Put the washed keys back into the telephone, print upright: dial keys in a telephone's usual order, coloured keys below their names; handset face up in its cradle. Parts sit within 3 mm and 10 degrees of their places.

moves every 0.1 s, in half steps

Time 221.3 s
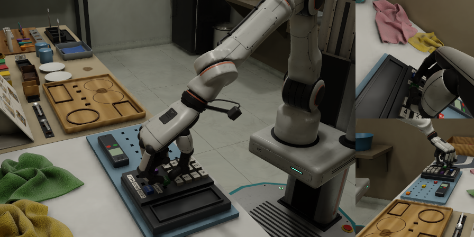C528 R497645445500600500409500458003t524549655i526582657m509564589r486560579l469560572e590552539

hold
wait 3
R501498504
hold
R501498504
hold
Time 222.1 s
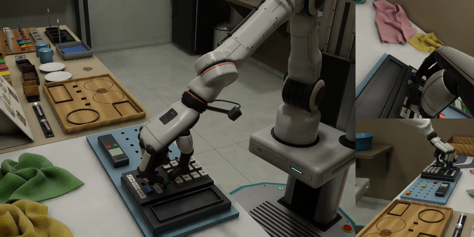C528 R497645445500600499409500458003t524549655i526582657m509564589r486560579l469560572e590552539

hold
hold
R500500502500502500500
R500502502500504500500
R500506500500504500500
R500506500
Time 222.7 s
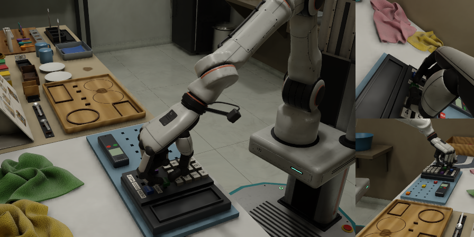C528 R497647445500600500408500460003t524549655i526582657m509564589r486560579l469560572e590552539

R500508502
R501508504
R501510504
R500506502
hold
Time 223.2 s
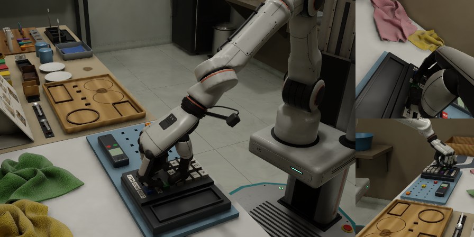C528 R497649445500600500408500460003t524549655i526582657m509564589r486560579l469560572e590552538

hold
R502498502t502506498r499501500
R502496502t501503499i500498499r500501500
Rt500499500i500501500r500499500
R500492502r500499500
